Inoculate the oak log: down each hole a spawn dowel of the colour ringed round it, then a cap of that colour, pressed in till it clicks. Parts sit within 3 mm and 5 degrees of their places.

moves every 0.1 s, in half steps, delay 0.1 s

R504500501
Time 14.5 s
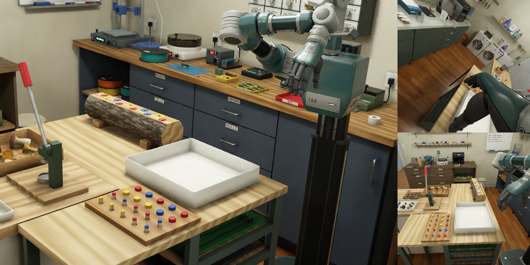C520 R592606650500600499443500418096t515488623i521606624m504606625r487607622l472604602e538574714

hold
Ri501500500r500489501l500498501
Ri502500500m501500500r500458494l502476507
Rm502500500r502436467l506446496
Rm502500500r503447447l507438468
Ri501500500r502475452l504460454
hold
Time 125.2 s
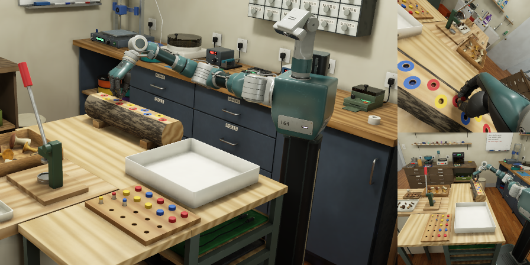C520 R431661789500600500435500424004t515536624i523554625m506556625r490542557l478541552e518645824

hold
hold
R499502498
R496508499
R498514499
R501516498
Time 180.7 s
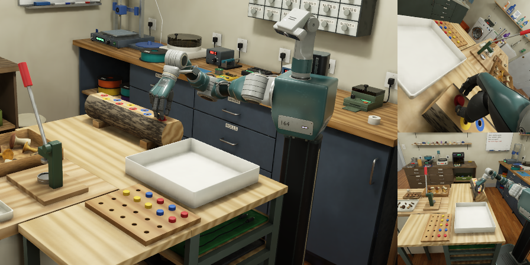C520 R478665745500600501452501412031t515524624i524569625m506571626r490540560l479540554e524659826

R517494528t500499500i500501500l501499504e522516509
R511500518r500500502l500501503
R505502506500500500500r500500502l500500502
Rl500500501
hold
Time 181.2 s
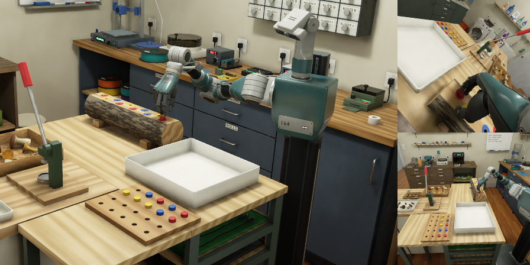C520 R481663751500600500452500412034t515523624i524571625m507571626r490540565l479539559e528662827

hold
R502508499
R502518499
R504526501
R503530503
R505542506
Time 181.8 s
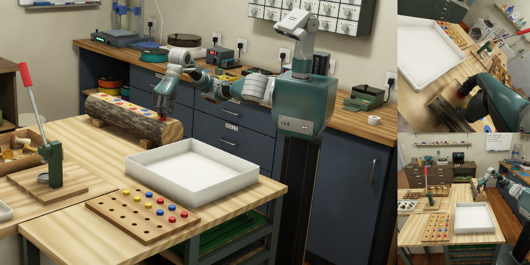C520 R481665751499600499452499412033t515523624i524571625m506571625r490540566l479539560e530663827

R504548507i500501501
R504550507i500501502e520516504
Rm500502502
Rm500501503
Ri501501503m501502503
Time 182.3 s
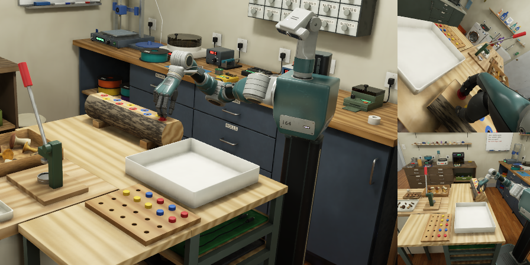C520 R481666750496600495452494412033t515523624i523571624m506571624r490540566l479539560e533666828

R502544507
R501530504m501502503
R500514500i501501503m501502503
R499492498
R498476491m500502502
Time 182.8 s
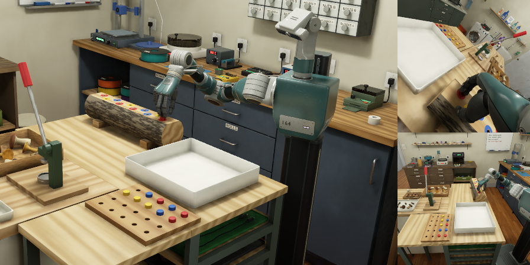C520 R481665751497600496452495412034t515523624i524571626m507571625r490540566l479539560e531665828

R495470453507502498500i500501500e443466479
R490474412504504499500i499499498m499499498e421456465
R483488385502506501500e413450454
R480498382500506500500e417448447
R480506382500506500500e421450442
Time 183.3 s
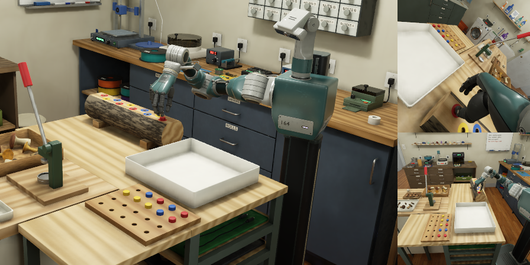C520 R478660737500600500450500413034t515522624i524571626m506572626r490540566l479539560e516655821

R480512382500506500500e425452435
R482516382499506502500
R481518384499506502500
R481522384499506502500
R479524386499506502500
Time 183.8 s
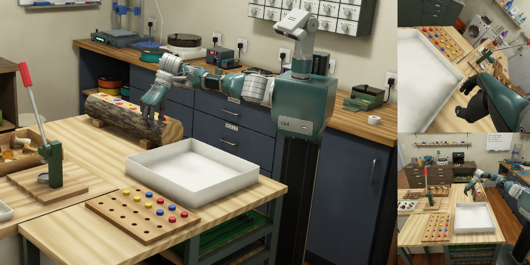C520 R473663707500600501446501416034t515522624i524571625m506572625r490540566l479539560e497642804

R479526386498506501500
R480530388498506501500
R480532388498506501500
R480532388499506502500e474476397
R480534390499506502500e480478396
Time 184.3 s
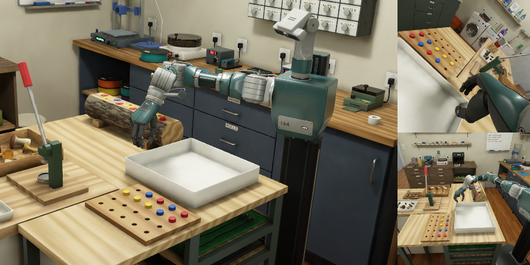C520 R467670677501600501442501419034t515522624i524571625m506572625r490540566l479539560e485634779

R480532390e487486394
R481538393498506501500e493496394
R481540394498506501500e500498392
R481540401498506501500
R482538410499506502500
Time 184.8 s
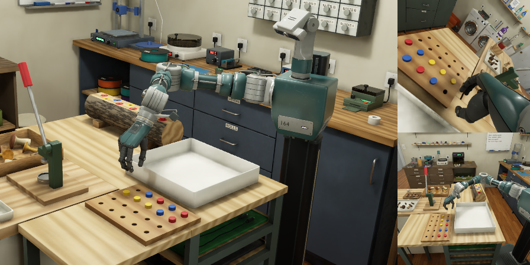C520 R462680649501600501438501421034t515522624i524571625m506572625r490540566l479539560e482630751

R486534433499506504500
R491528458497506503500
R494514484498504501500
R499502496
hold
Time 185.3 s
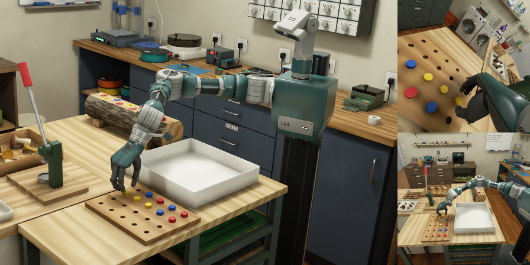C520 R458688633500600501435501424034t515522624i524571625m506572625r490540566l479539560e484633735

hold
hold
hold
R503498503
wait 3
R501508502t500501500i500499500m500499500
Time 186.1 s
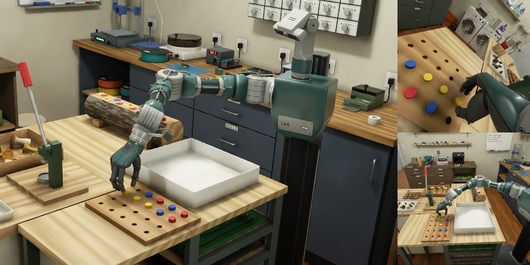C520 R458688634500600500435500424034t515522624i524571625m506572625r490540566l479539560e484633735

R503518503t501506499i500497499m500497499r500500498l500501498
R503524505t500505500i500495500m500495500r500500501l501500500
R503520503t500509500i500490500m500490500r500500501
Rt500501500i500500501m501500500r500500501l500500501
Rt500506499i500497499m500497499r500500498l500501498
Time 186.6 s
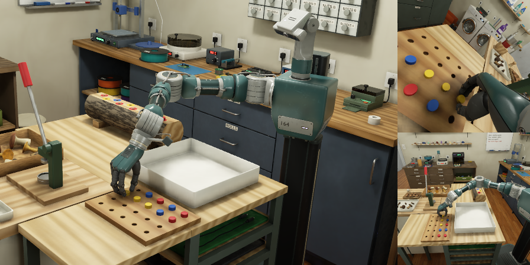C520 R458692634500600500435500424020t515529624i524564626m506565625r490540566l479539559e484635735

Rt500502500i500496500m500497500r499500500l499500500
R502500501m500496501r500500501l500500501
Rt500502501m500496501r500500501
Rt500502499i500500499m500500499l501500500
Rt501507498i500499499m500499499r500500497l501500498
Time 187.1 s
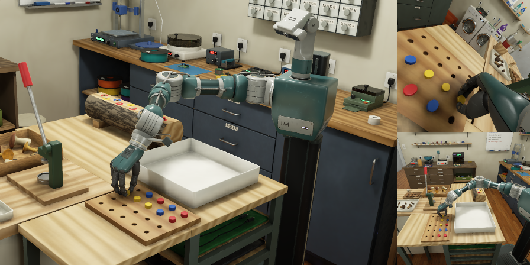C520 R458692634500600500435500424016t515531625i524561626m506562626r490540566l478539560e484635735

hold
R504498501t500507498i499497499m500496499r500500497l501500497
R504490501t500506499r500500497
R502478501t500505499i499496499r500500497l500500497
R502460501r500500497
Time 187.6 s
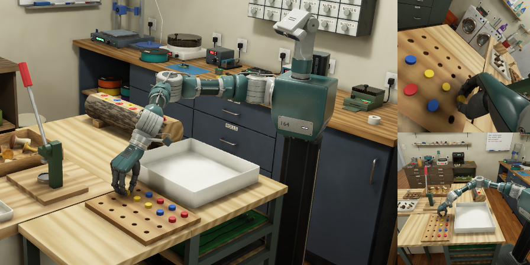C520 R458691634500600500435500424014t515533624i523561625m506563625r490540562l479539556e484635735

R504450507e500478508
R508452538500498500500i500497500r500501498l500501498
R512460574500496500500
R512466601500496500500
R514464608500496500500r500501498l500501499
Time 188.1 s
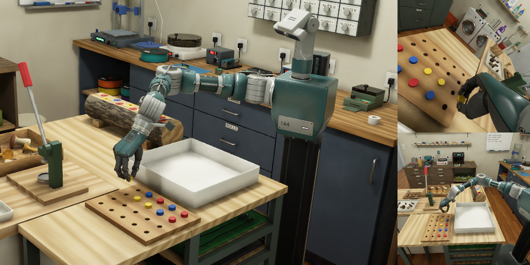C520 R460681644500600500436500423014t515532624i524561626m506562625r490541559l479540553e482631743

R516466609502494501500
R517468607502494499500
R517470607501494498500
R516470609
R516472609501496498500
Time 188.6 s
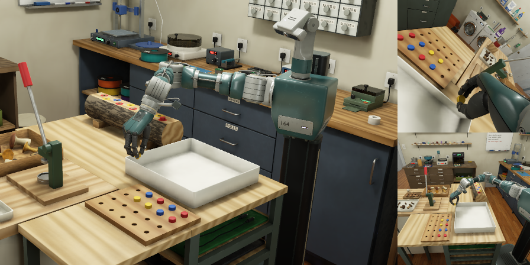C520 R463673671500600500440500420014t515532624i524561626m506562625r490541558l478541553e483633771

R516472609502494499500
R516472609502494501500
R516472609500494500500
R516474611501494498500
R516474611501494498500e555544583
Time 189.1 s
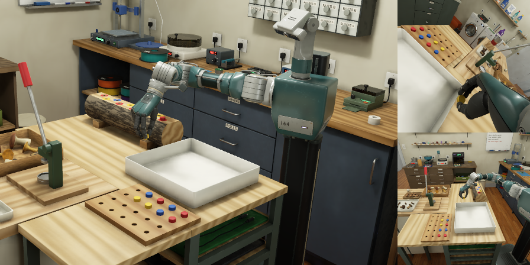C520 R467667699499600500443499418014t515532624i524561626m506562625r490541558l478541553e492638796

R516474609e556550572
R516476609501496498500e560550567
R516478611502494499500e563544562
R514480610502494501500e565542556
R514482610500494500500e565542548
